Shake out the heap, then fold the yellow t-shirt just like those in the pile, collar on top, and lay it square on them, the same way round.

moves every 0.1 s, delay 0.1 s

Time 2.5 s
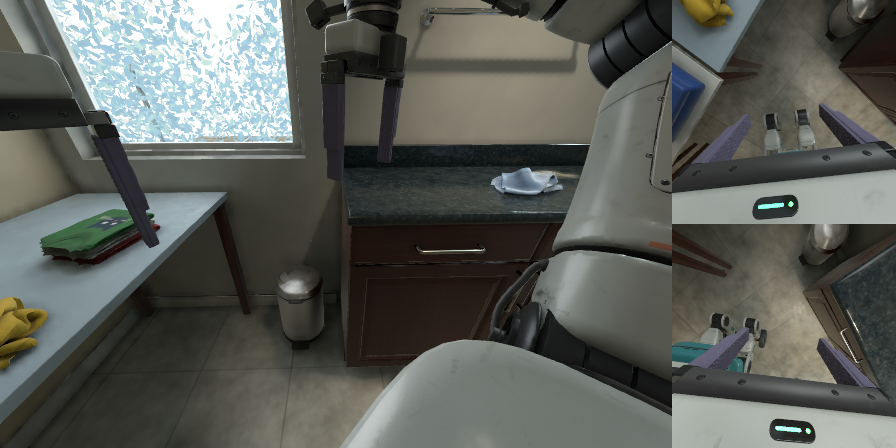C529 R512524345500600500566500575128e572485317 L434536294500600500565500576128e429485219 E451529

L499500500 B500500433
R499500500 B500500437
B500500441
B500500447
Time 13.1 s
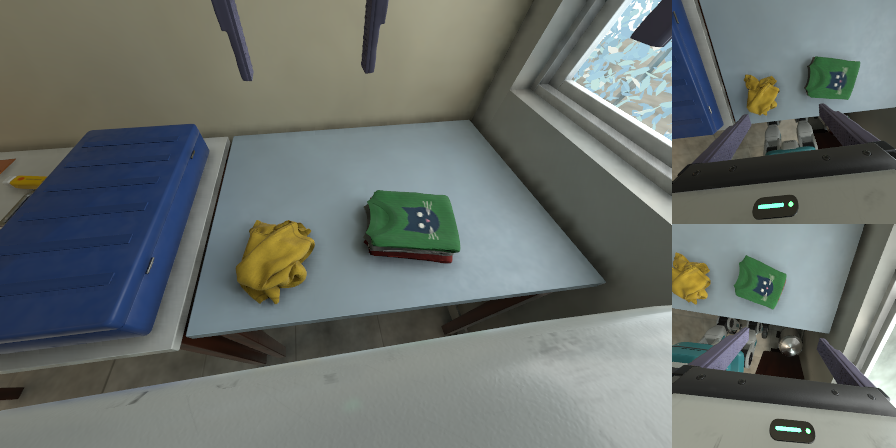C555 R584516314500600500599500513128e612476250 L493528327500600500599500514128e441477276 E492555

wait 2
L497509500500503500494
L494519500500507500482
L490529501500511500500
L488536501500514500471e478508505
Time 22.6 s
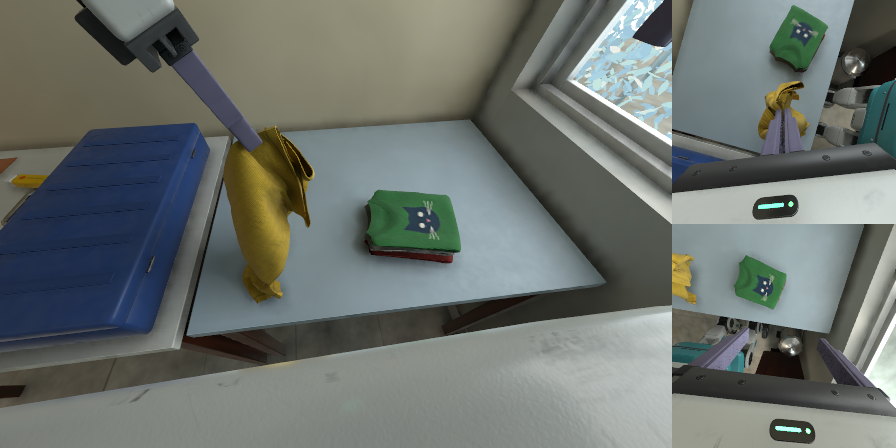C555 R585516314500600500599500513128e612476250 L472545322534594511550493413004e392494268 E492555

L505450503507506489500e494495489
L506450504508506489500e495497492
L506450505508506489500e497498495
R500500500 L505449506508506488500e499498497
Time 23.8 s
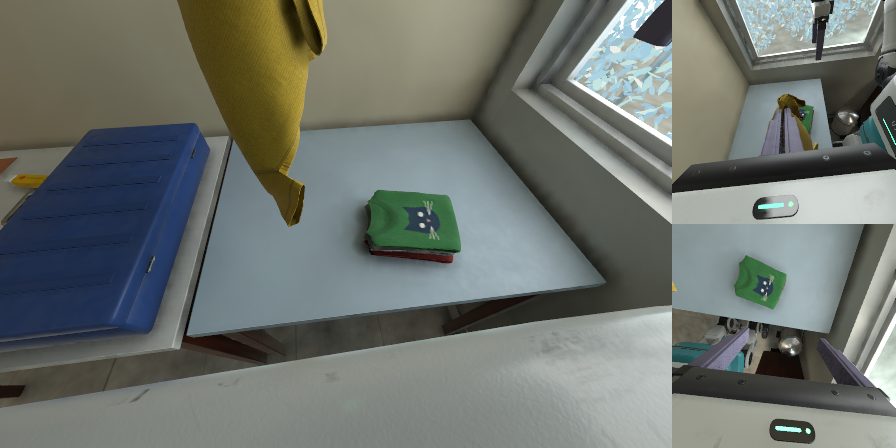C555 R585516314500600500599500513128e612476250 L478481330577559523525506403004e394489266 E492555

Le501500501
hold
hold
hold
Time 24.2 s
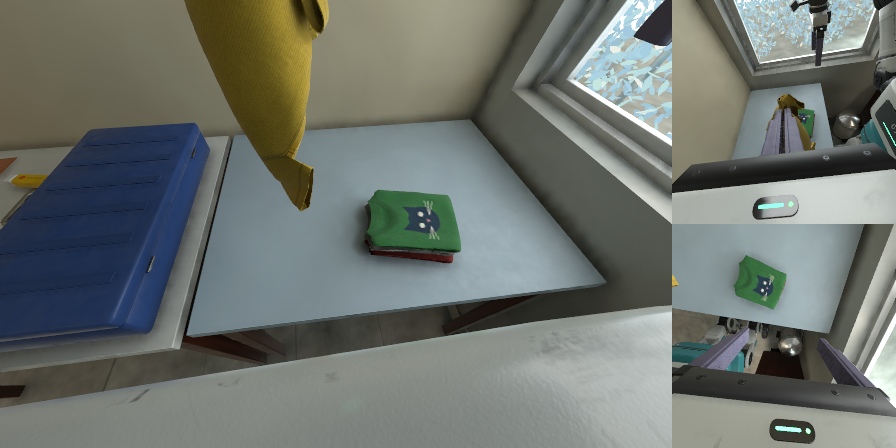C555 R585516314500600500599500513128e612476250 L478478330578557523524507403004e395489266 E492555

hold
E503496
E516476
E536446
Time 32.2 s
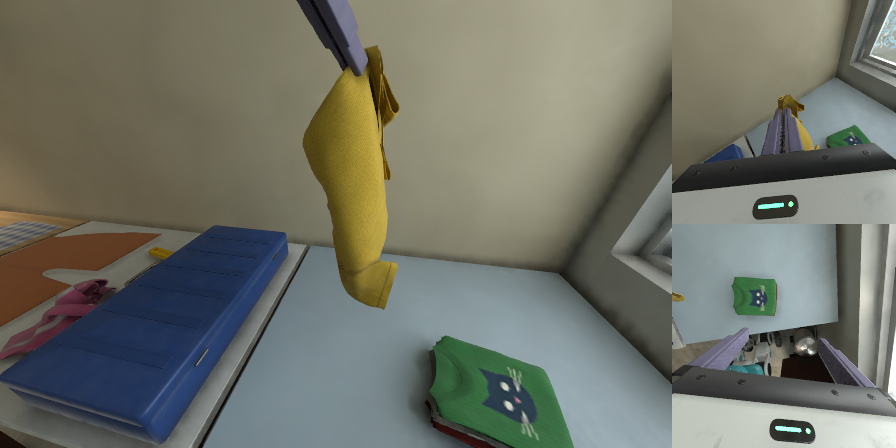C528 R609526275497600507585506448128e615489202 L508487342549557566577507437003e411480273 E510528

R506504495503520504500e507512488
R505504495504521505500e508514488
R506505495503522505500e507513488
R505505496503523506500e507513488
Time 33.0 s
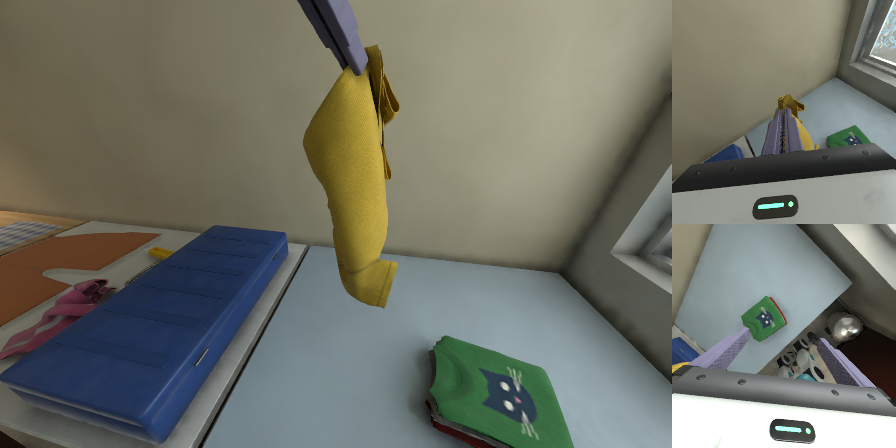C528 R614530271490597522531524408128e621500191 L508487342549557566577507437003e411480273 E510528

R499508500502526511500e508519492
R498508502502526512500e508520493
R496508503501526513500e508521495
R494508504501526514500e508522496
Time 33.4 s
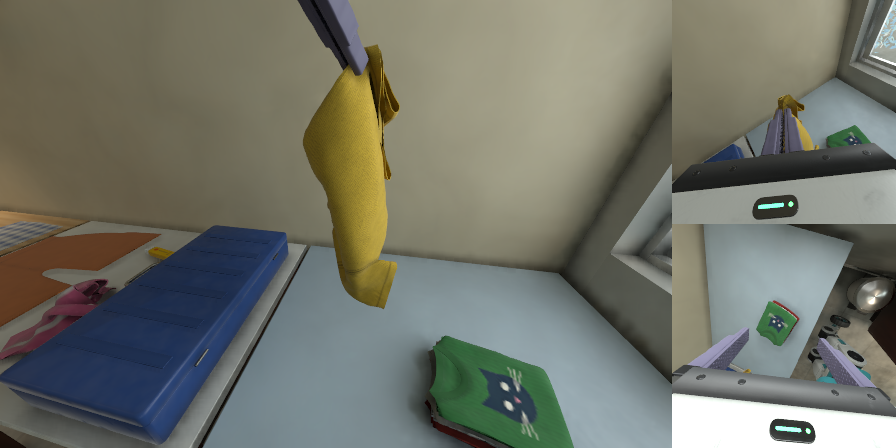C528 R614533272485594531488529405128e624509187 L508487342549557566577507437003e411480273 E510528

R493507506500526514500e508521498
R491506506500525515500e508521500
R489506508499525516500e508521502
R487505509499525516500e508521506
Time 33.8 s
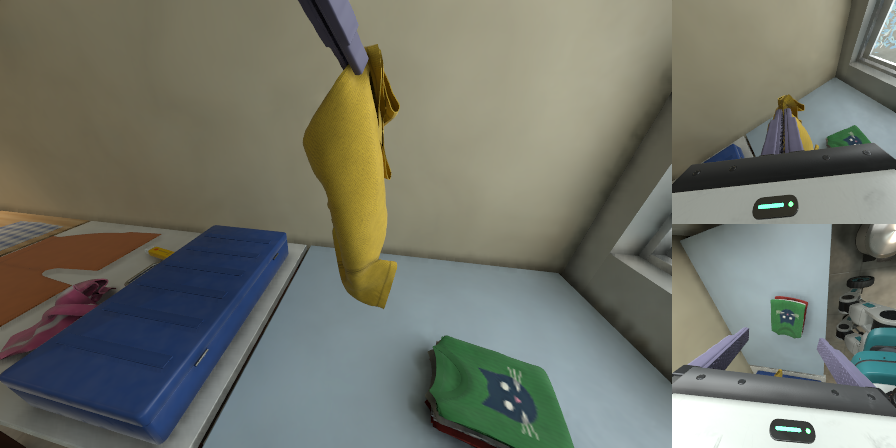C528 R610536274478590539446522419128e627519186 L508487342549557566577507437003e411480273 E510528

R485504510498524517500e507519507
R482503511497523517500e507518508
R480502511497522517500e507518510
R479500511497521518500e507519512
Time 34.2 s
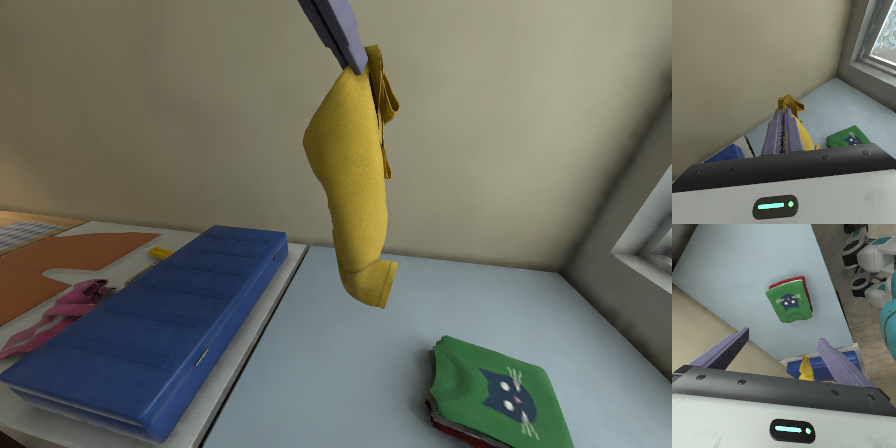C528 R604538278472584546417503444128e631527189 L508487342549557566577507437003e411480273 E510528

R478499511496521518500e507517515
R476498511495520518500e506513516
R474497511495519518500e505509517
R472496510494518518500e505509518
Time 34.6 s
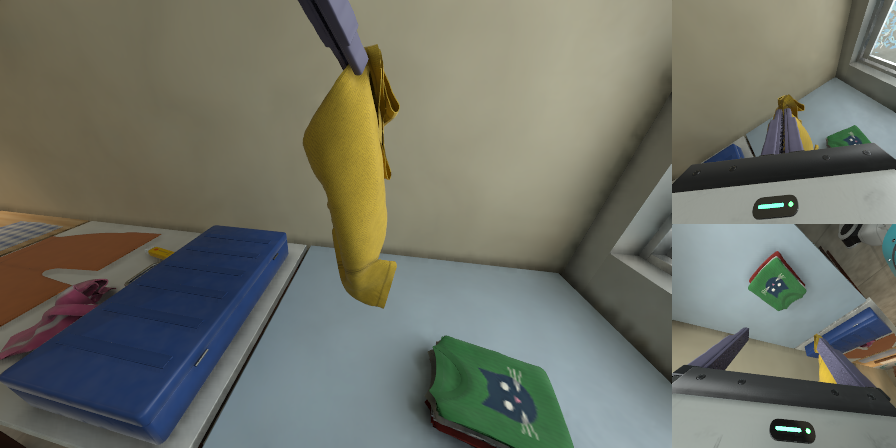C528 R594538283465579551406476474128e634535195 L508487342549557566577507437003e411480273 E510528

R468494508493517518500
R456493506491513522500
R435490501489502529500e502503522 L500500500
R422484492488489533500e501499518 Le499498500
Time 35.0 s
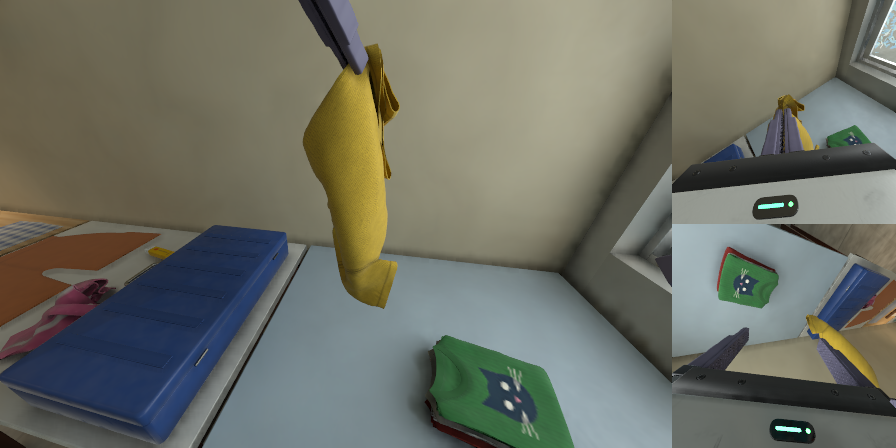C528 R578536287456573552415448501128e636538205 L508487342549557566577507437003e412480273 E510528

R428475486489482534500e500498514
R442465487491482535500e500499511 Le500501500
R456459493491486535500e499500510
R468455501490491534500e499500510
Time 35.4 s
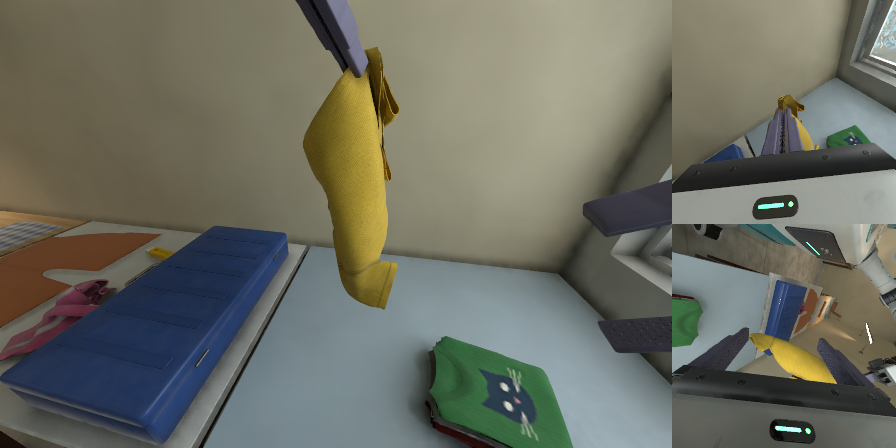C528 R548526283416547528451413499128e636538212 L508487342549557566577507437003e411480273 E510528

R479454509489495533500e499498508
R488456517488499531500e500499507
R497461526487503528500e499499509
R503469534485505526500e499498508
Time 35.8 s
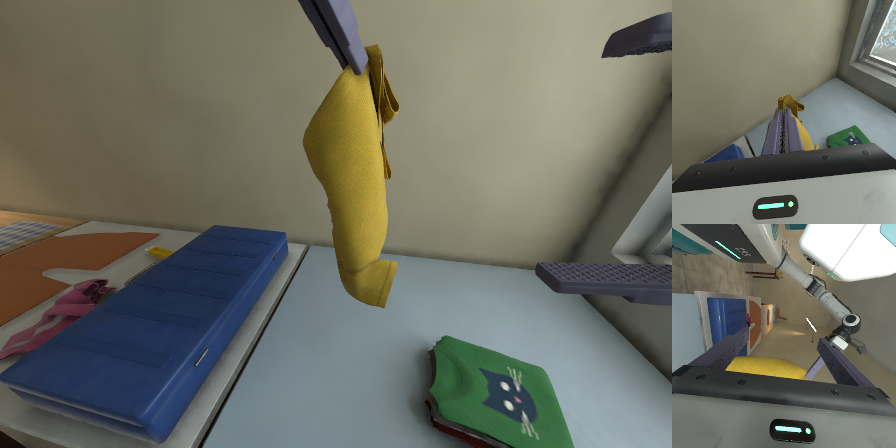C528 R537506286401504516498401512128e636537217 L508487342549557566577507437003e412480273 E510528

R508476539484507524500e499498508
R512485544483509521500e499498507
R515494547483510518500e499497507
R516502547482510516500e499498507
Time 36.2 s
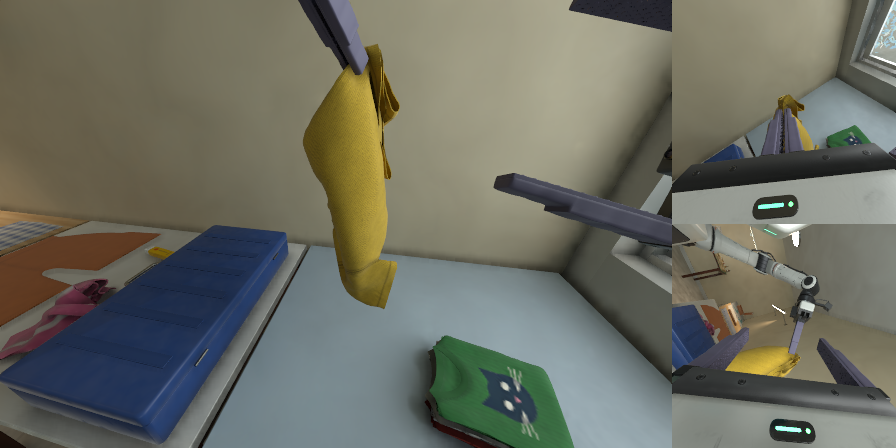C528 R540495303408474528535413534128e636536221 L508487342549557566577507437003e412480273 E510528

R515510545480510514500e499496505
R512517542479509512500e499497506
R507523537478507510500e498495508
R502527530477504509500e498493507
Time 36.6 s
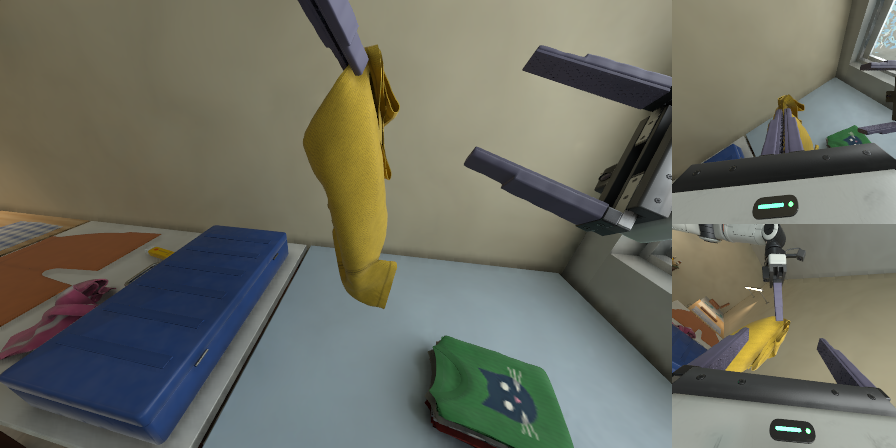C528 R547499323420466550558436550128e635535225 L508487342549557566577507437003e411480273 E510528

R496527520478501508500e498492506
R491526513479499507500e498492506
R489523508480499506500e498493505
R488521505482498506500e498493505
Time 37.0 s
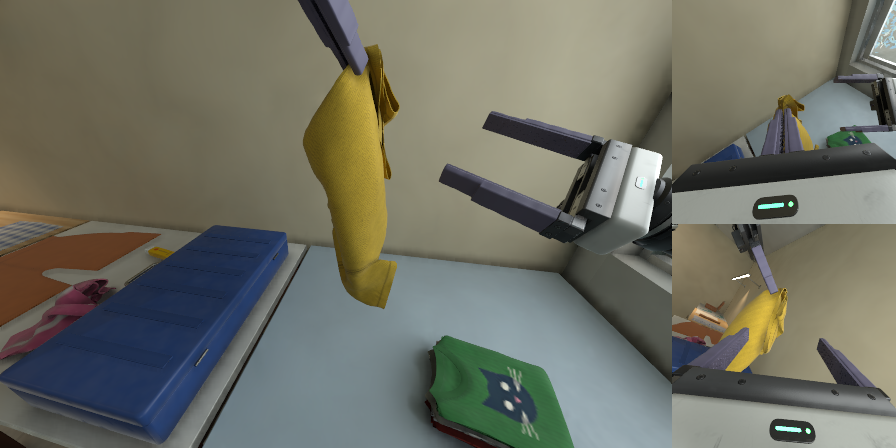C528 R545511334425476562566464565128e634531228 L508487342549557566577507437003e411480273 E510528

R489519503484498505500e498494505
R490517501486498504500e498493504
R492515500488499503500e498494503
R494512500491499503500e499493501
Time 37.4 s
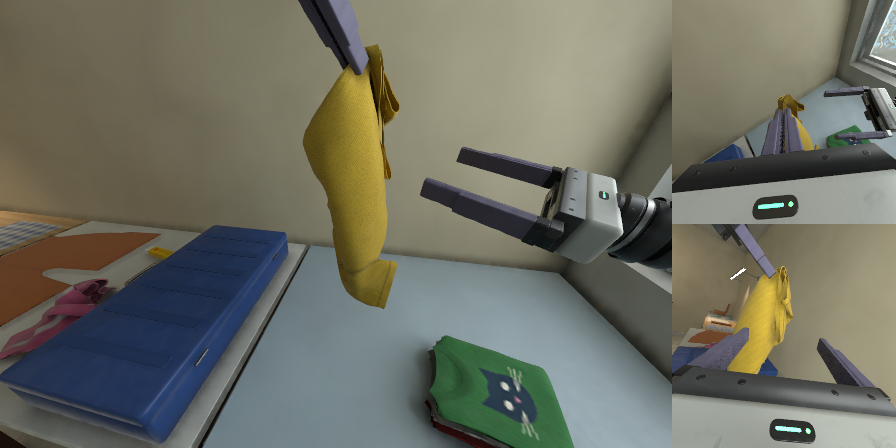C528 R541520335425486565566487574128e634529230 L508487342549557566577507437003e411480273 E510528

R495510500492500502500e499495501
R496507500494500501500e499496501
R498505500
R499502500499500500500
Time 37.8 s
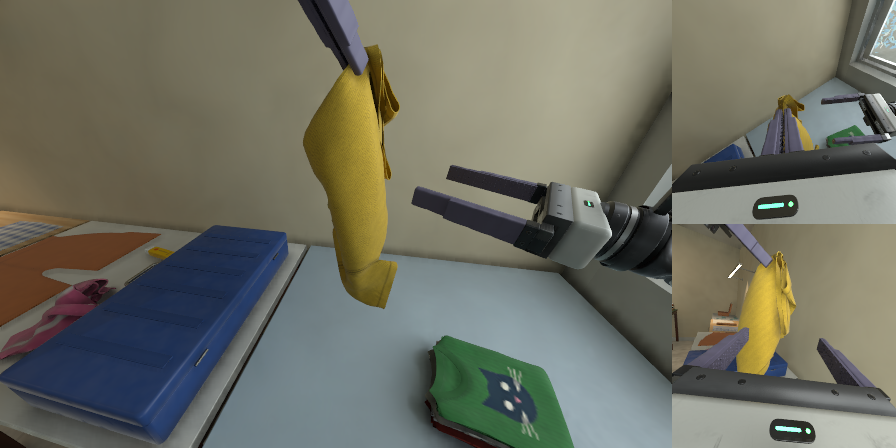C528 R538524335425491566566499575128e633527230 L508487342549557566577507437003e411480273 E510528

hold
hold
hold
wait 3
R495500503502502502486
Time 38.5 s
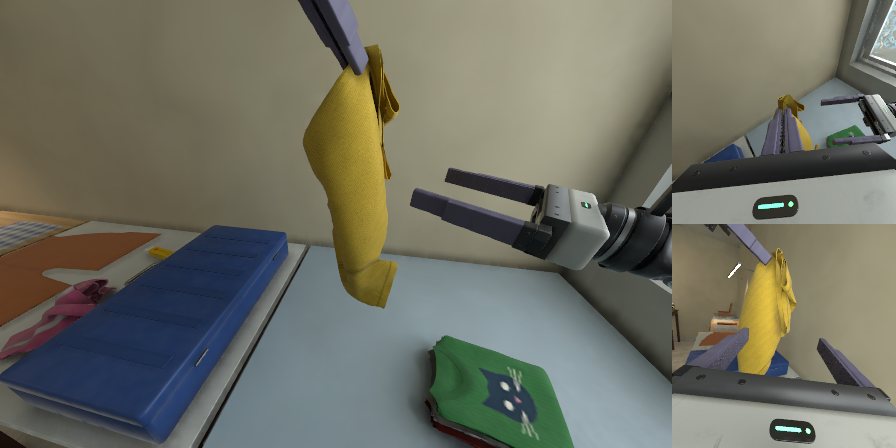C528 R538525335425492566566500575128e633526231 L508487342549557566577507437003e411480273 E510528

R490501505502503502460
R487505503501501501460e500534514
R487503501502501500460
R497499504502504502480e497544509
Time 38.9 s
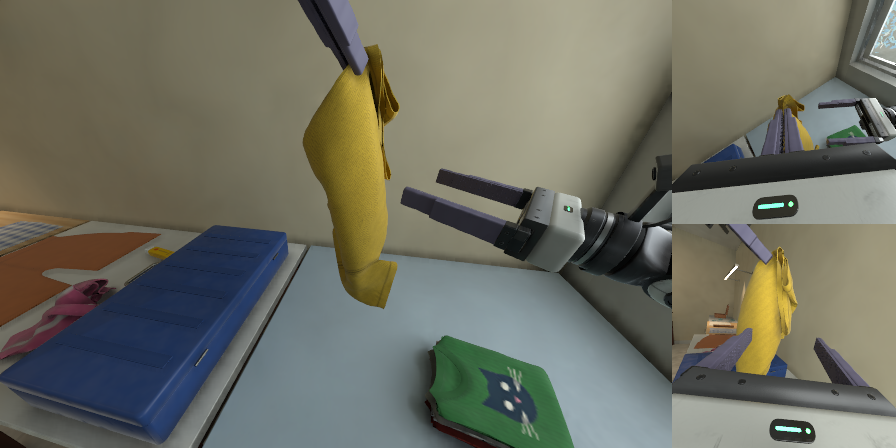C528 R534525337427489567568499573105e633537235 L508487342549557566577507437003e411480273 E510528

R502498506502505503500e495537507
R499498505502504503500e493530509
R497499504502503502471e492528509
R493499506503505503500e486537514
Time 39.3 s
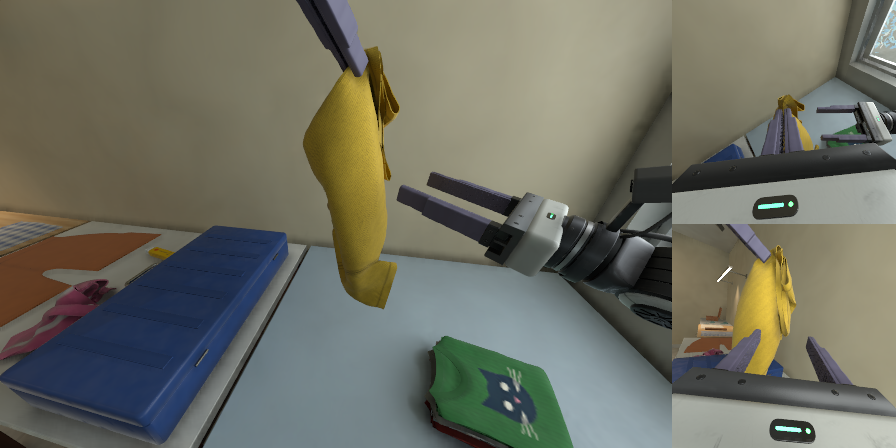C528 R533526339431486571572499569085e631553240 L508487342549557566577507437003e411480273 E510528

R489499510504507504467e475551521
R489498513505509505500e467555523
R490499513505509505500e465548520
R490498511503507503500e470533517
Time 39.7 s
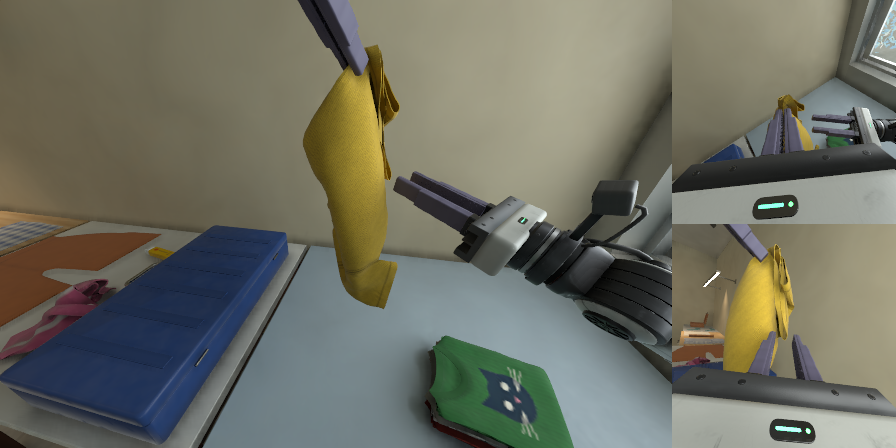C528 R529525343439478577579499562031e621572248 L508487342548557566577507437003e411480273 E510528

R490498510e480515515
R490498511e488504513
R490498511e491500512
R491496511e492498512
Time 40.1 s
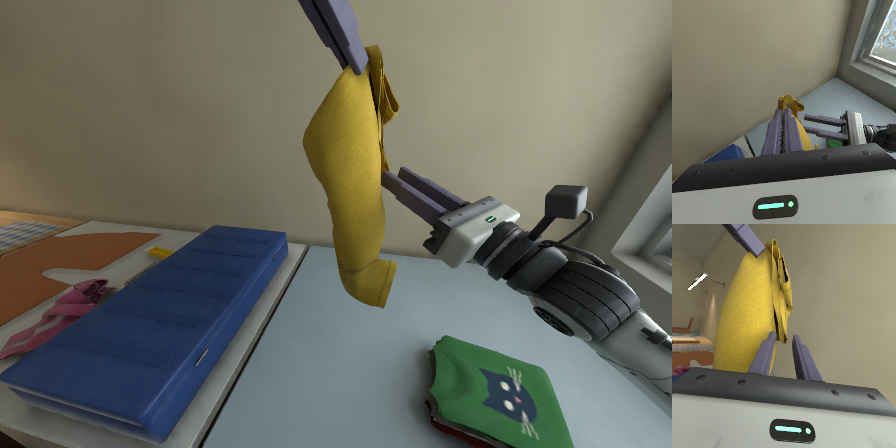C528 R525525348445475580582500557031e612581254 L508487342548557566577507437003e412480273 E510528

R493495511e493496512
R495495509e495496509
R497496507e497497506
Re498498504
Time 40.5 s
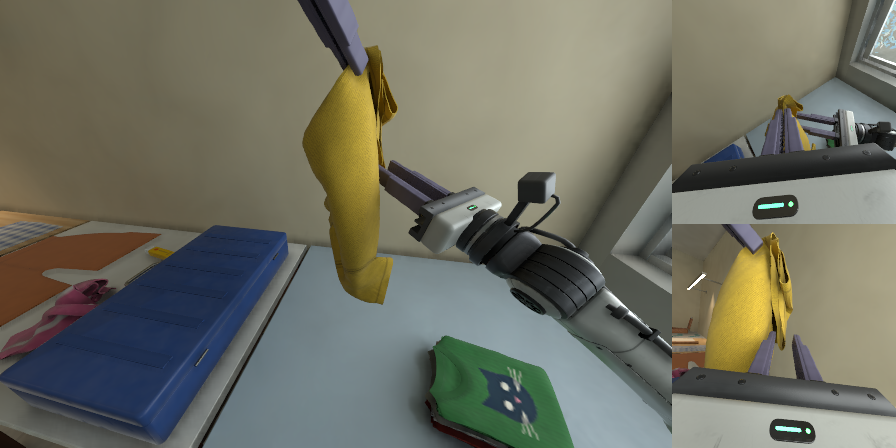C528 R521523353445475580582500557031e608580259 L508487342549557566577507437003e411480273 E510528

R499499501
hold
hold
hold
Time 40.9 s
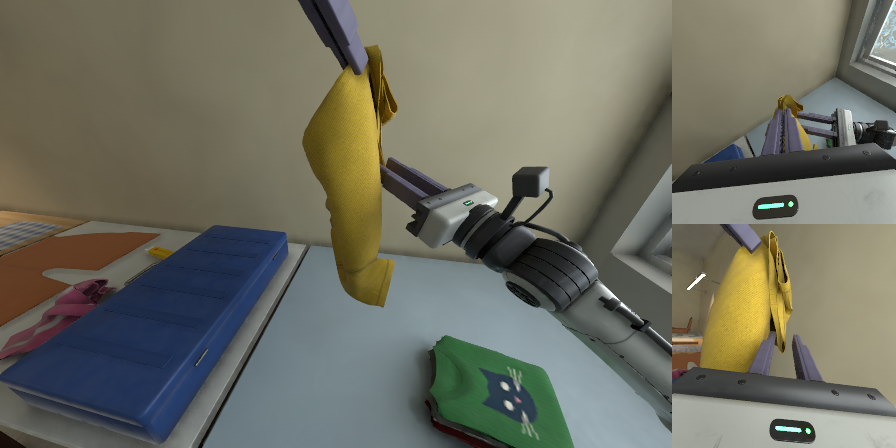C528 R521522354445475579582500557031e608579261 L508487342549557566577507437003e411480273 E510528

hold
hold
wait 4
R498500503
R496501506500500500469
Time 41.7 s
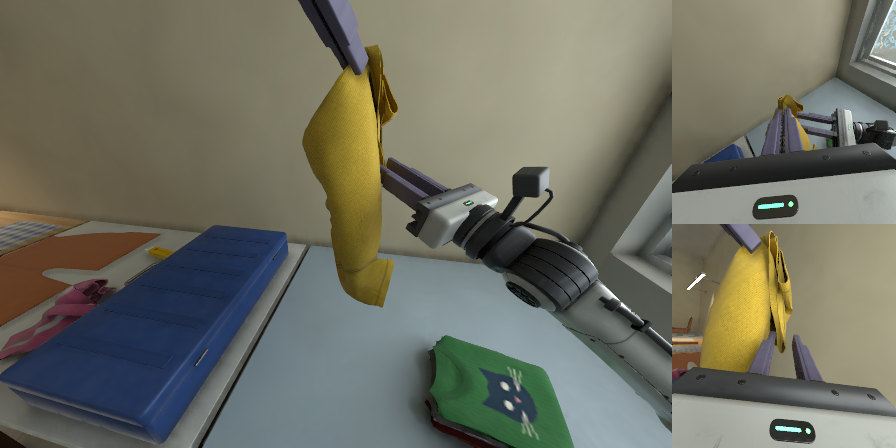C528 R521522354445475580582500557031e608579261 L508487342549557566577507437003e411480273 E510528

hold
hold
hold
hold
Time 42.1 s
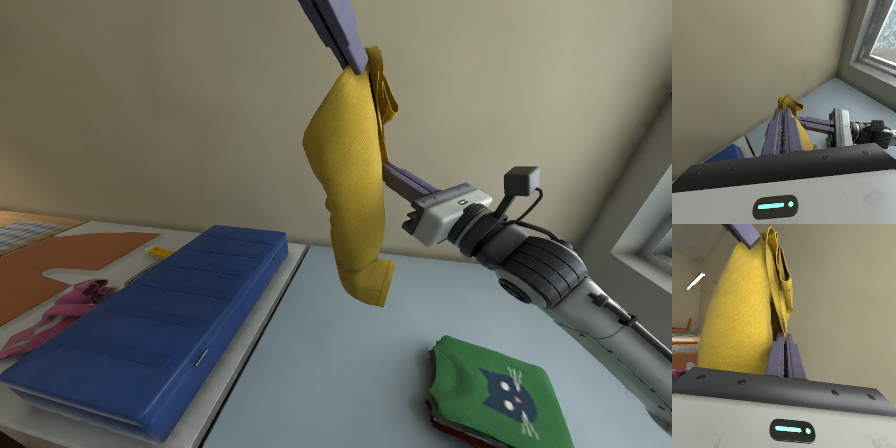C528 R520522355445475580582500557003e607579262 L508487342549557566577507437003e411480273 E510528

hold
hold
hold
hold
